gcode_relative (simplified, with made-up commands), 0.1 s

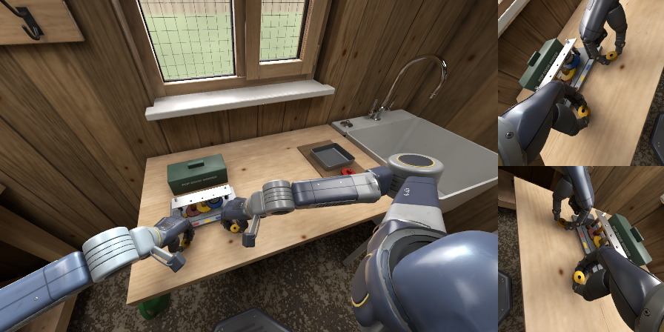R 381 -68 15, 0 0 -100, 68 74 0, 18, tips 15 30 124, 24 64 126, 5 62 125, -10 43 56, -22 42 51. L 381 90 17, 0 0 -100, -82 57 0, 18, tips 14 -30 124, 23 -64 125, 6 -62 124, -10 -43 56, -22 -42 51. Base. Head -18 43. Camera 111 -26 547, 69 -23 -69, -31 -95 0

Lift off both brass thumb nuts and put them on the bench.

T1 G91 G1 X0.0 Y0.0 Z0.0 A0.0 B0.0 C0.0 S3.1
T2 G91 G1 X0.0 Y0.0 Z0.0 A0.0 B0.0 C0.0 S3.0
